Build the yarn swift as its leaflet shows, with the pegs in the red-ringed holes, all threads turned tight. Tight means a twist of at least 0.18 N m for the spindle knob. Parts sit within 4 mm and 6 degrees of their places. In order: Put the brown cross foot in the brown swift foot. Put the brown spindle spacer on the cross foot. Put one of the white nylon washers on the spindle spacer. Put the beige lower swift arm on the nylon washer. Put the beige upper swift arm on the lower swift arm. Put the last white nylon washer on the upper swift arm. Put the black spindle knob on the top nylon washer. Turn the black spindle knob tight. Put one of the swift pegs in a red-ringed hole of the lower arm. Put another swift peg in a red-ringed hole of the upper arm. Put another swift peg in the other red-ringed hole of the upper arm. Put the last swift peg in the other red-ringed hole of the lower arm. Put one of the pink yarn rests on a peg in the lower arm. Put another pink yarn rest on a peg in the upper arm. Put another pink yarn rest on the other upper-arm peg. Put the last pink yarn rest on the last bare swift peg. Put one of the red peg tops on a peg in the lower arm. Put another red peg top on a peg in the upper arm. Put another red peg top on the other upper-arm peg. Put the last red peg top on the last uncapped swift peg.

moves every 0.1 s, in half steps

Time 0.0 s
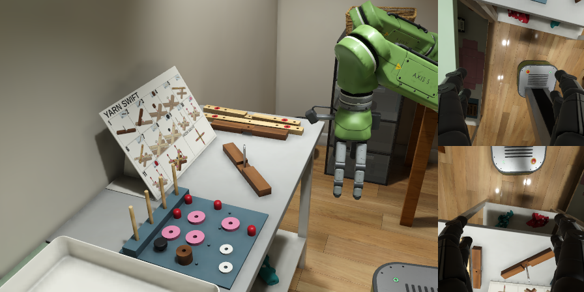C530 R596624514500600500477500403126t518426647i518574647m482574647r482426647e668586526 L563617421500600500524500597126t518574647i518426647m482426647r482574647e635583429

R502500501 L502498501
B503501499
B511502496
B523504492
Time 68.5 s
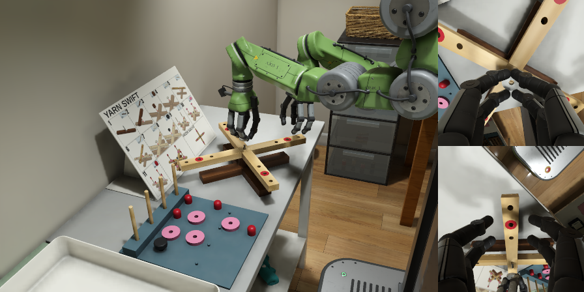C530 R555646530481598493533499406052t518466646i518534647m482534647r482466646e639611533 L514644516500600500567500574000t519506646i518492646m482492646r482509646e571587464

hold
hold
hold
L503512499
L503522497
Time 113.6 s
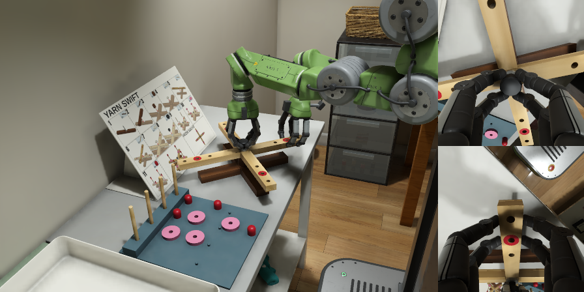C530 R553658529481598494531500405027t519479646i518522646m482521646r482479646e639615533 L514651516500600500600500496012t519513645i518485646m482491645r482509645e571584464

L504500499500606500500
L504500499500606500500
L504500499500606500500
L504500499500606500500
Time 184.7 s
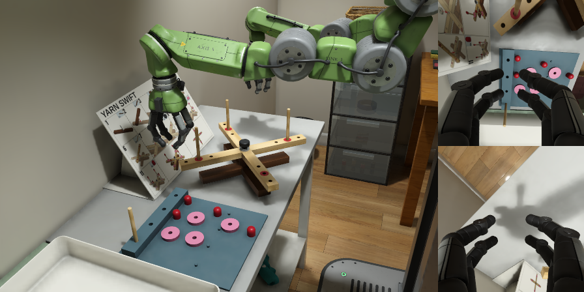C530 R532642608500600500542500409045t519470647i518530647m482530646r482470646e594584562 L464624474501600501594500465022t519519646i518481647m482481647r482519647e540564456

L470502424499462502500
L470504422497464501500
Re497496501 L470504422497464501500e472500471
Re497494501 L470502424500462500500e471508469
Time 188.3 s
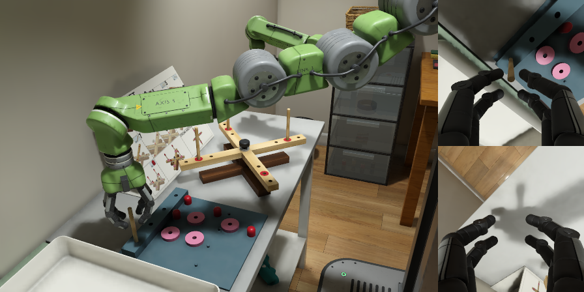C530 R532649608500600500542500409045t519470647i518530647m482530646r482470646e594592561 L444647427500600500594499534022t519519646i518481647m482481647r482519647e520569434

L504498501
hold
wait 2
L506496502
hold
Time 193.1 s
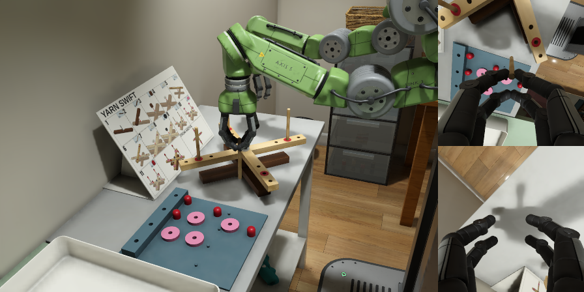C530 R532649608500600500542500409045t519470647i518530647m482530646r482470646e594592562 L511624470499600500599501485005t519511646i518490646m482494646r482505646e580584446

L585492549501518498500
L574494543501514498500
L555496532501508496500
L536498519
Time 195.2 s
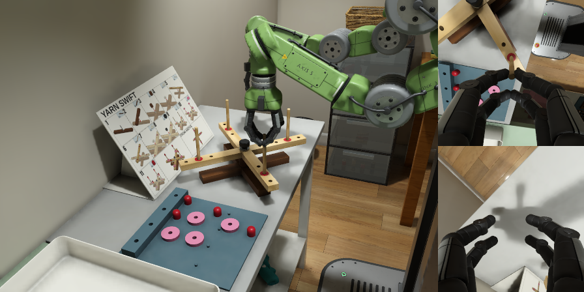C530 R532649608500600500542500409045t519470647i518530647m482530646r482470646e594592562 L525627476500600500597500477005t519511646i518490646m482494646r482505646e590590444

hold
hold
hold
hold
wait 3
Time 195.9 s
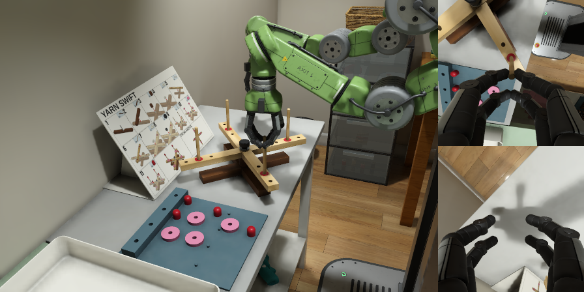C530 R532649608500600500542500409045t519470647i518530647m482530646r482470646e594592562 L525628476500600500597500476005t519511646i518490646m482494646r482505646e591590444

L501508498t500491496i500512495m500511495r500489495
L501516498t500496498i500505498m500505498r500495498
L503514499t500501500i500499500m500499500r500501500
L503510499i500499500r500501500
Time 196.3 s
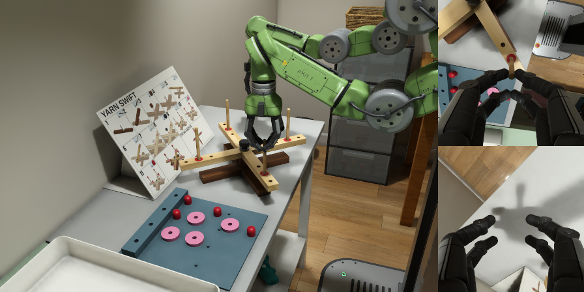C530 R532649608500600500542500409045t519470647i518530647m482530646r482470646e594592562 L525631476500600500597500477007t519512646i518489647m482493646r482507646e591592443

Lt500502500i500498500m500498500r500502500
L501496498t500502500i500498500m500498500r500502500
L501480498t500505500i500496500m500495500r500505500
L499468497t500510500i500491500m500487500r500513500
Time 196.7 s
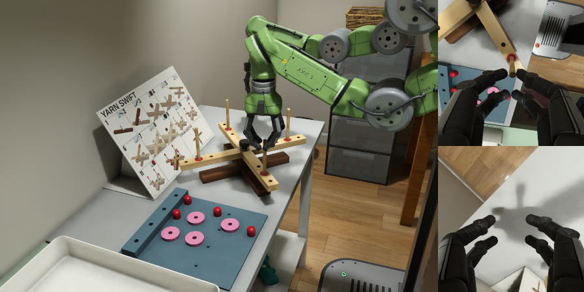C530 R532649608500600500542500409045t519470647i518530647m482530646r482470646e594592562 L525628476500600500597500477014t519516646i518486647m482490646r482510646e591591444

L478464496500496500500t500514500i500486500m500482500r500518500
L451472495500490500500t500516500i500483500m500481501r500520501
L426492489500480500500t500509500m500486501
L417516477499474502500
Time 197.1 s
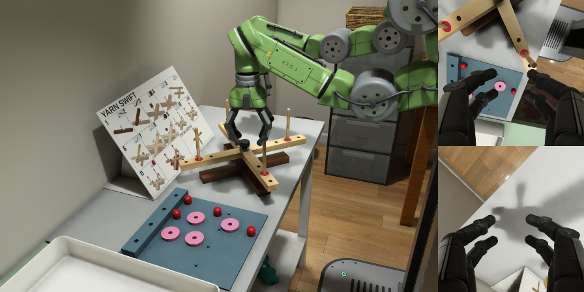C530 R532649608500600500542500409045t519470647i518530647m482530646r482470646e594592562 L513625475501600500599499487046t519532647i518470647m482470647r482530647e582587447

L436542460499472502500
L462562444499470502500
Re497498501 L487572434501470503500e510538484
L499574432501470503500
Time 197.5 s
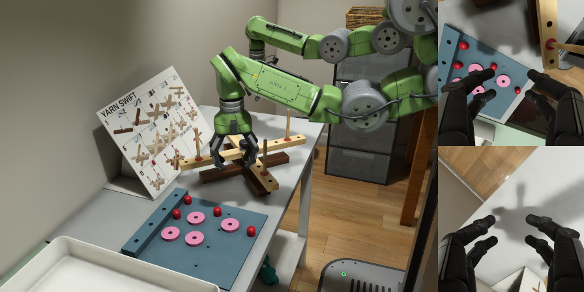C530 R532649608500600500542500409045t519470647i518530647m482530646r482470646e594592562 L506638463501600500600499508048t519532647i518468647m482468647r482531647e578593446

L500576432499470502500
L493576436499472502500
L484566443499476502500
R500500500 L481554453499480502500
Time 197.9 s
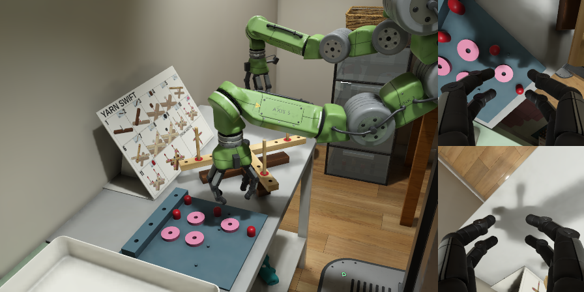C530 R532649608500600500542500409045t519470647i518530647m482530646r482470646e594592562 L504652452501600500597499526048t519532647i518468647m482468647r482532647e579599443

L485538465499488502500
L489524477499494502500
L496510488
hold
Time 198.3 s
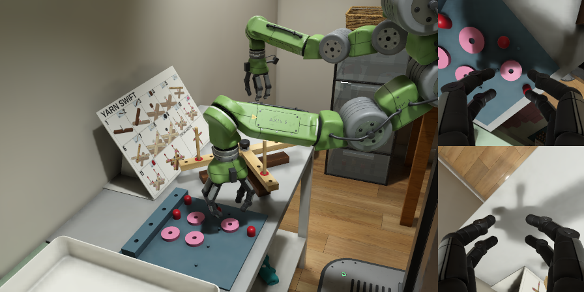C530 R532649608500600500542500409045t519470647i518530647m482530646r482470646e594592562 L501658447500600500595500532048t519532647i518468647m482468647r482532647e578601442

hold
hold
hold
hold
L502512501
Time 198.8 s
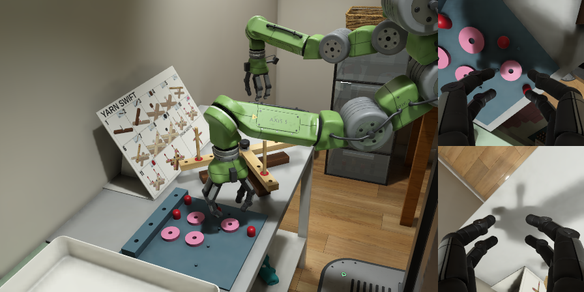C530 R532649608500600500542500409045t519470647i518530647m482530646r482470646e594592562 L501658447500600500595500531048t519532647i518468647m482468647r482532647e578601442

L502526501
L503536499
L503538499
L501538498
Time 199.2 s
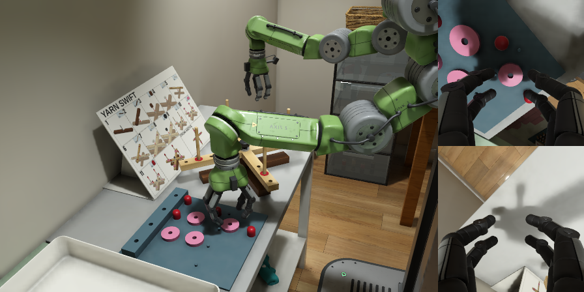C530 R532649608500600500542500409045t519470647i518530647m482530646r482470646e594592562 L501665447500600500595500532048t519532647i518468647m482468647r482532647e578604442

L501536498
L503532499
L502524501
L500512500
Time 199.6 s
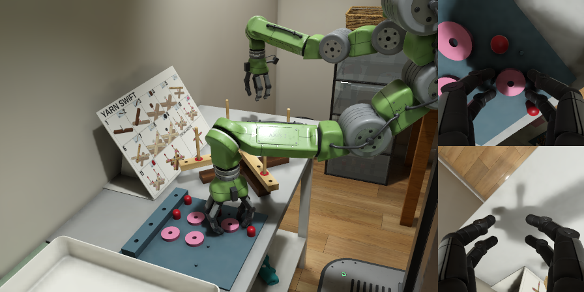C530 R532649608500600500542500409045t519470647i518530647m482530646r482470646e594592562 L501671447500600500595500531048t519532647i518468647m482468647r482532647e578605442

hold
Lm500499500
hold
Lt500497500i500503500m500503500r500497500
Lt500492500i500508500m500509500r500491500
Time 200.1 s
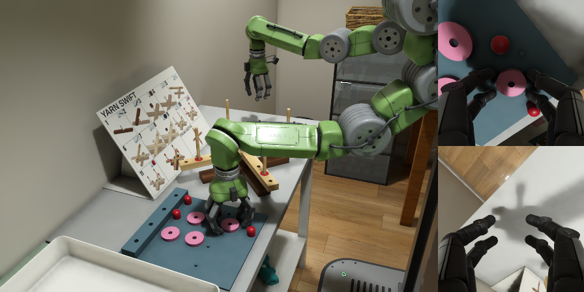C530 R532649608500600500542500409045t519470647i518530647m482530646r482470646e594592562 L501672447500600500595500531047t519531647i518468647m482469647r482532647e578605442

Lt500488500i500512500m500512500r500488500
Lt500488500i500512500m500512500r500488500
Lt500488500i500512500m500512500r500488500
Lt500498499i500502499m500503499r500498499
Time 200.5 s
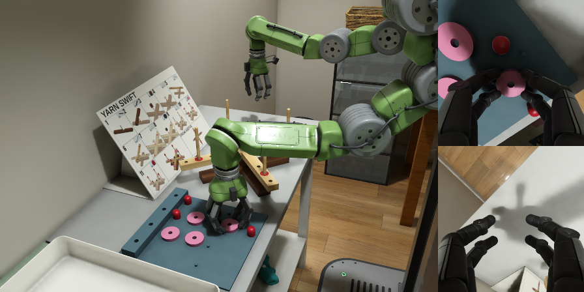C530 R532649608500600500542500409045t519470647i518530647m482530646r482470646e594592562 L500671447500600500595500531029t519522648i518477648m482477648r482524647e578605442

Lt500495497i500507497m500508497r500494497
Lt500492496i500513495m500513495r500489496
L504504499r500488496
L504500499
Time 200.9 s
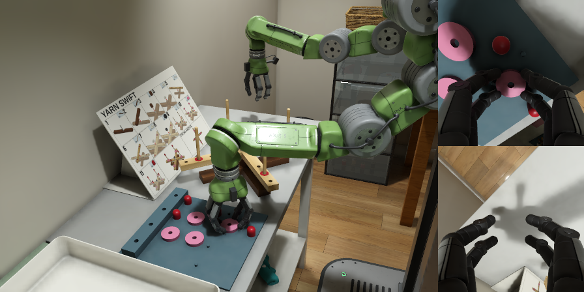C530 R532649608500600500542500409045t519470647i518530647m482530646r482470646e594592562 L500672447500600500595500531028t519521647i518477646m482477647r482523646e578605442

L504494499
L504488499r500489497
L502480501
L502474511
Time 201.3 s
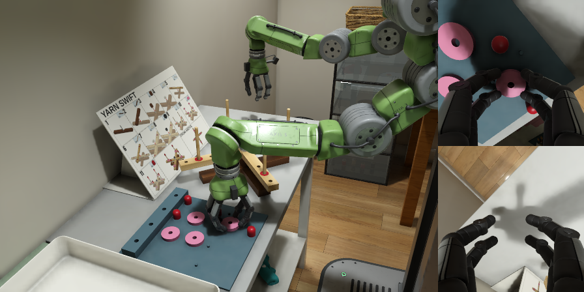C530 R532649608500600500542500409045t519470647i518530647m482530646r482470646e594592562 L501670447500600500595500531028t519521647i518478646m482477647r482523646e578605442

L502468530
L502462554500504500500
L501456575500508500500
L502454590500510500500
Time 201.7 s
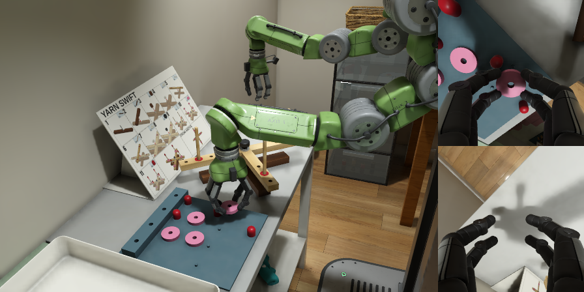C530 R532649608500600500542500409045t519470647i518530647m482530646r482470646e594592562 L501662458500600500596501529028t519521647i518478646m482477647r482523646e577602444

L502452596501510498500
L503450599501510498500
L503450599500510500500
L503452599502510501500
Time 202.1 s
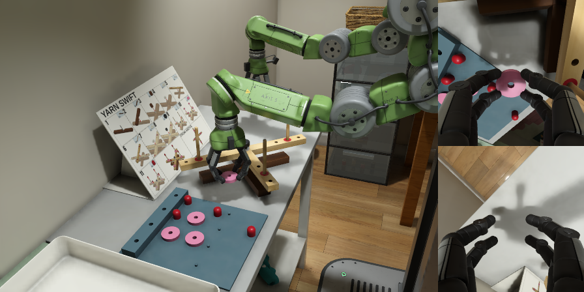C530 R532649608500600500542500409045t519470647i518530647m482530646r482470646e594592562 L501652479500600499598500522028t519521647i518478646m482477647r482523646e573597450

L502452598503510499500
L502454598503510499500
L503452599502512501500
L503452599500512500500
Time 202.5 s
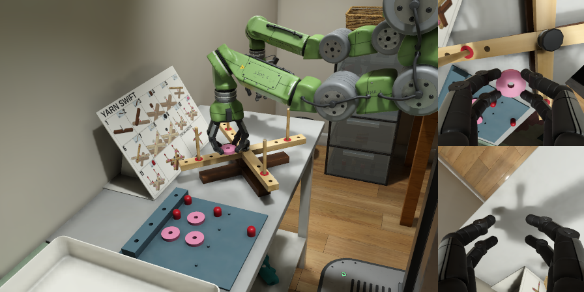C530 R532649608500600500542500409045t519470647i518530647m482530646r482470646e594592562 L502642500500600499599500514028t519521647i518478646m482477647r482523646e567590459

L503452599500510500500
L503452599503510499500
L502452598503510499500
L502452596502510501500
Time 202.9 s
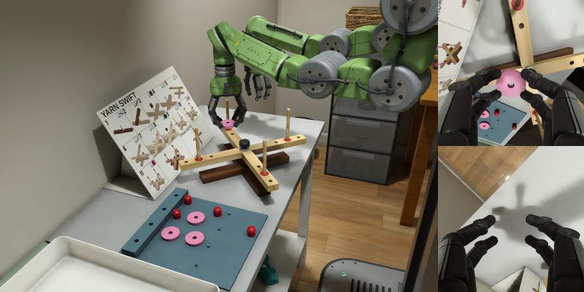C530 R532649608500600500542500409045t519470647i518530647m482530646r482470646e594592562 L502632522501600499600499506028t519521647i518478646m482477647r482523646e560581472

L503452594502510501500
L503456588502510501500
L503460577502508501500
L502472554
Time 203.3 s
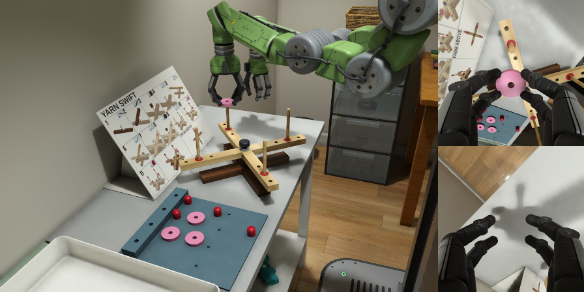C530 R532649608500600500542500409045t519470647i518530647m482530646r482470646e594592561 L502623541500600499600500499028t519521647i518478646m482477647r482523646e554571485

L503480533502502501500
L504490514
hold
hold
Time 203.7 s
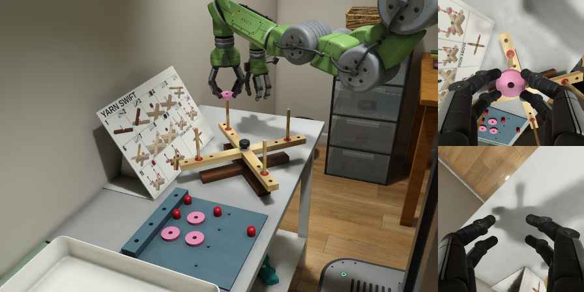C530 R532649608500600500542500409045t519470647i518530647m482530646r482470646e594592561 L503621546500600499600500498028t519521647i518478646m482477647r482523646e553567489

hold
hold
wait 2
L499498496
hold
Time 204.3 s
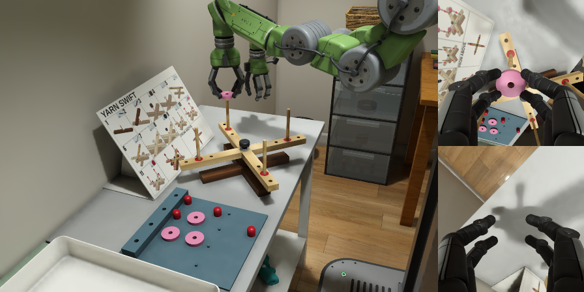C530 R532649608500600500542500409045t519470647i518530647m482530646r482470646e594592562 L502621546500600500600500498028t519521647i518478646m482477647r482523646e553568488

hold
hold
L502506511
L503512527
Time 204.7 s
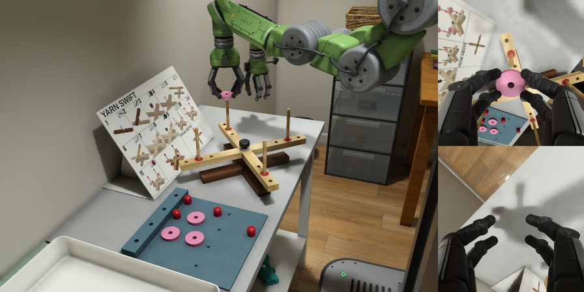C530 R532649608500600500542500409045t519470647i518530647m482530646r482470646e594592562 L502621546500600500600500498028t519521647i518478646m482477647r482523646e553568489

L503516529
L501520522
L501520509
L503516499
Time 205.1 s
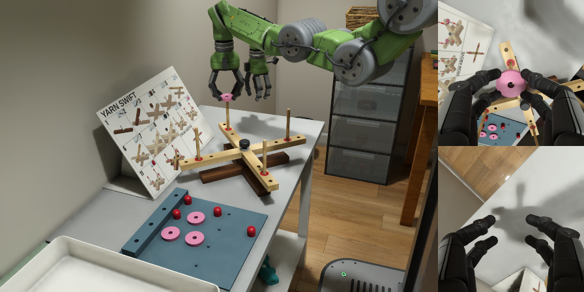C530 R532649608500600500542500409045t519470647i518530647m482530646r482470646e594592562 L502626552501600499600499498028t519521647i518478646m482477647r482523646e552567493

L502512494
L501514496
L501524496
L503536499
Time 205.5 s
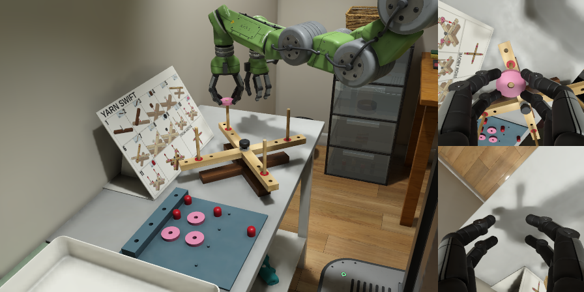C530 R532649608500600500542500409045t519470647i518530647m482530646r482470646e594592561 L502630552500600500600500498028t519521647i518478646m482477647r482523646e552570493

L501554498
L501570496
L502578494
L501574496
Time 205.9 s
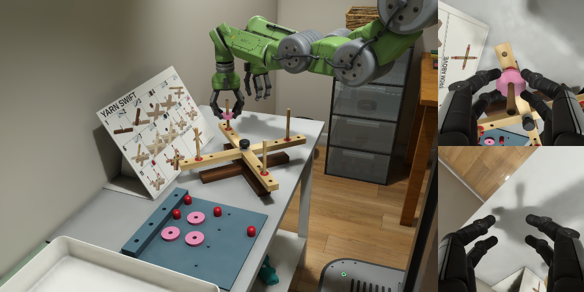C530 R532649608500600500542500409045t519470647i518530647m482530646r482470646e594592562 L502644552501600499600499498028t519521647i518478646m482477647r482523646e552575493

L501556498
L503538499
L503516497
L503504497
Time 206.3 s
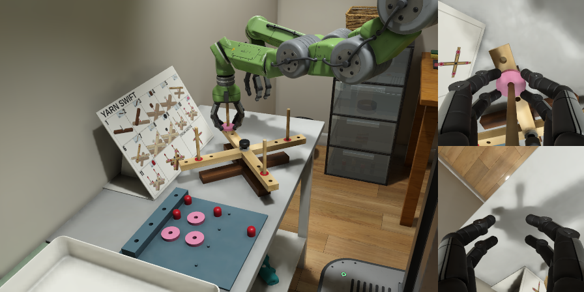C530 R532649608500600500542500409045t519470647i518530647m482530646r482470646e594592561 L502653552500600500600500498028t519521647i518478646m482477647r482523646e551578493

hold
hold
Lt499493498i501509497m501510497r501492498
L501504496t500498499i500503499m500503499r500497499
Lt500501500i500499500m500499500r500501500
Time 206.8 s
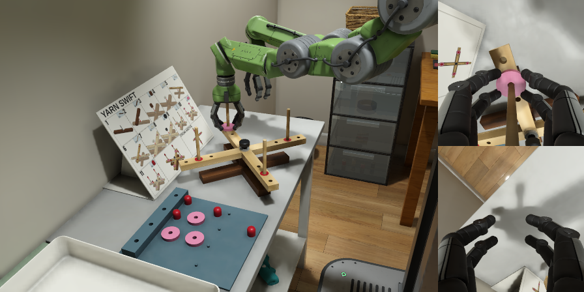C530 R532649608500600500542500409045t519470647i518530647m482530646r482470646e594592562 L502653552500600500600500498029t519522647i518477646m482477647r482524646e551578493

L504502495t500501500r500501500
L504500495t500502500i500498500m500498500r500502500
L502496494t500502500i500498500m500498500r500502500
L502480494t500506500i500494500m500494500r500506500
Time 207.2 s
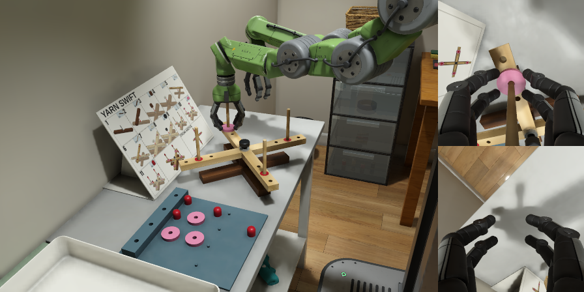C530 R532649608500600500542500409045t519470647i518530647m482530646r482470646e594592562 L502652552500600500600500498034t519525647i518475647m482475647r482526647e552578493

L501462490500498500500t500508500i500493500m500493500r500507500
L504456459502492501500i500494500r500505500
L507464420500484500500
L509474395500476500500
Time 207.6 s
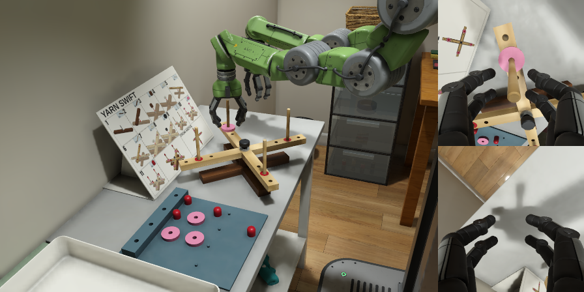C530 R532649608500600500542500409045t519470647i518530647m482530646r482470646e594592562 L503644541499600500600500506048t519532647i518469647m482468647r482532647e555580486

L506476386498470499500
L505482383498466499500
L502484386499466497500
L498490385499466497500
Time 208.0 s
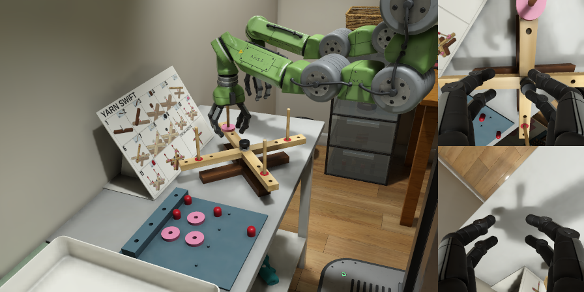C530 R532649608500600500542500409045t519470647i518530647m482530646r482470646e594592562 L504641520499600501596500527048t519532647i518468647m482468647r482532647e562584470

L490492384498466499500
L483500386498466499500
L477506386498466499500
L467512389498466499500
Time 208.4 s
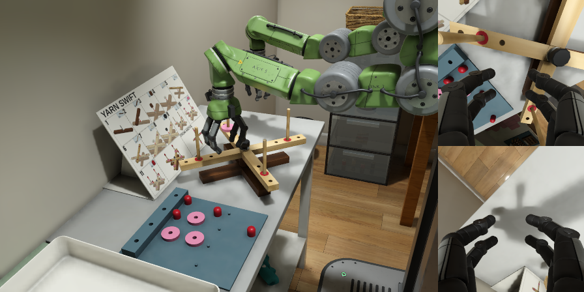C530 R532649608500600500542500409045t519470647i518530647m482530646r482470646e594592562 L499641494500600501585500553048t519532647i518468647m482468647r482532647e567585458

L461516393498466499500
L455522399498466499500
L450526402498466499500
L447530405497466501500
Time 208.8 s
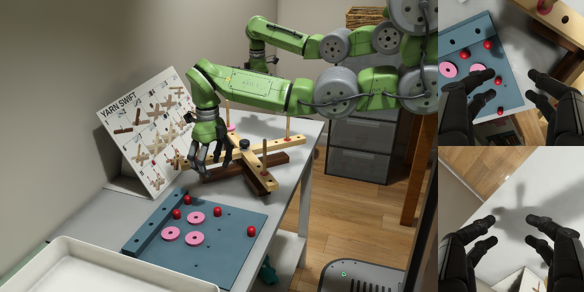C530 R532649608500600500542500409045t519470647i518530647m482530646r482470646e594592562 L489646472501600500569499572048t519532647i518468647m482468647r482532647e563586451

L448534407499468502500
L455540418499472502500
L463540432499476502500
L475536455499486502500
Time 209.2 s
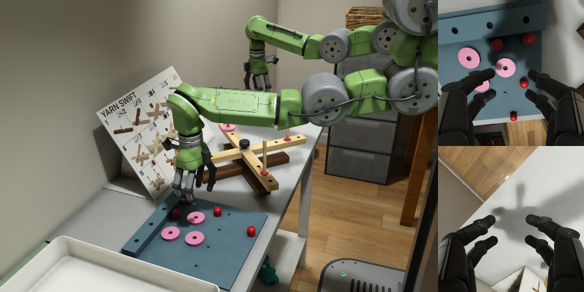C530 R532649608500600500542500409045t519470647i518530647m482530646r482470646e594592562 L479654456501600501554499584048t519532647i518468647m482468647r482532647e556587447

L486530478499494502500
L496516492
hold
hold
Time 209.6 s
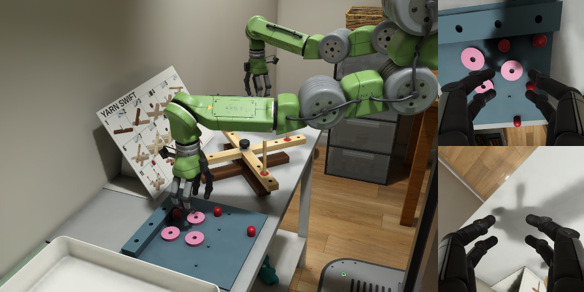C530 R532649608500600500542500409045t519470647i518530647m482530646r482470646e594592562 L478658455500600500552500585048t519532647i518468647m482468647r482532647e555589446

hold
hold
L502500501
L503500503
hold
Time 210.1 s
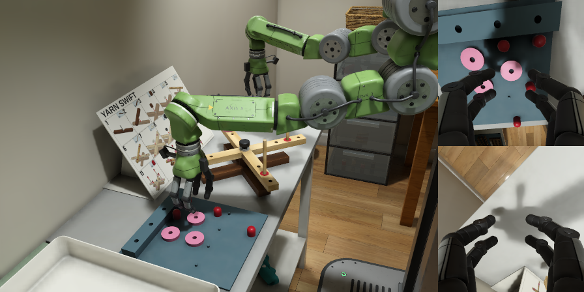C530 R532649608500600500542500409045t519470647i518530647m482530646r482470646e594592562 L478658455500600500553500585048t519532647i518468647m482468647r482532647e555589446

hold
hold
L503512499
L501526498
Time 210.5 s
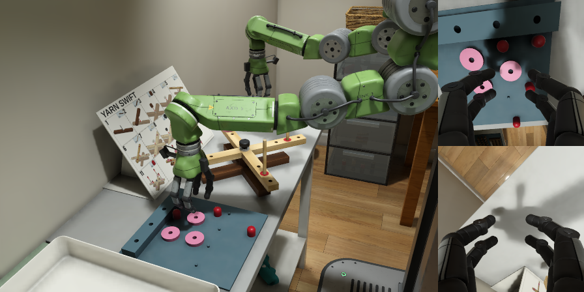C530 R532649608500600500542500409045t519470647i518530647m482530646r482470646e594592562 L478659455500600500553500585048t519532647i518468647m482468647r482532647e555589446

L501536498
L503538499
L503536499
L503534499
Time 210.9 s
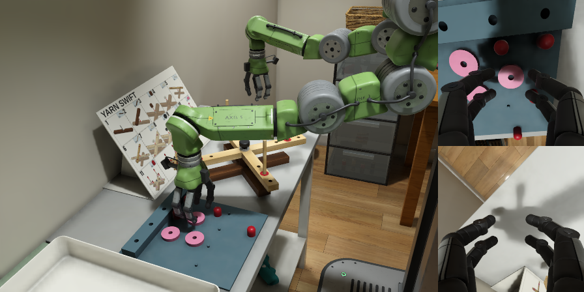C530 R532649608500600500542500409045t519470647i518530647m482530646r482470646e594592562 L478667455500600500553500585048t519532647i518468647m482468647r482532647e554592446

L503530499
L503524499
L500512500
hold
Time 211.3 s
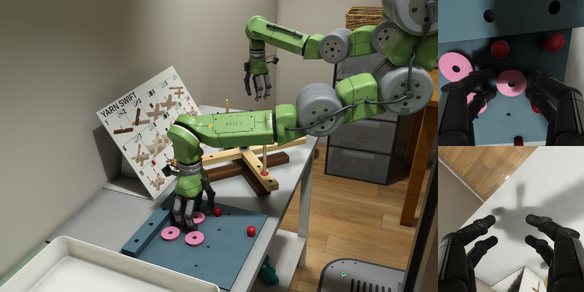C530 R532649608500600500542500409045t519470647i518530647m482530646r482470646e594592562 L478672455500600500553500585048t519532647i518469646m482468647r482532647e553593446

hold
hold
Lt500494500i500505500m500505500r500495500
Lt500489500i500511500m500511500r500489500
Lt500488500i500512500m500512500r500488500
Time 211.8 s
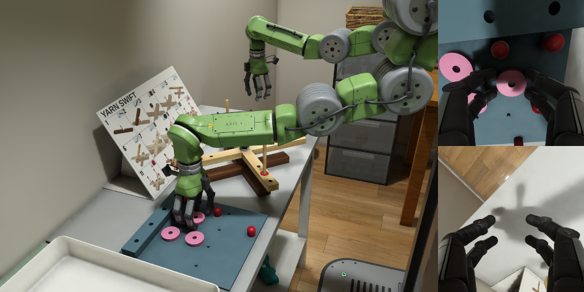C530 R532649608500600500542500409045t519470647i518530647m482530646r482470646e594592562 L478672455500600500553500585039t519527647i518472647m482471647r482529646e553593446

Lt500488500i500512500m500512500r500488500
L504504499t500495500i500511500m500511500r500489500
Lt500498499i500504499m500504499r500497499
Lt499495497i500509496m500509496r500492496
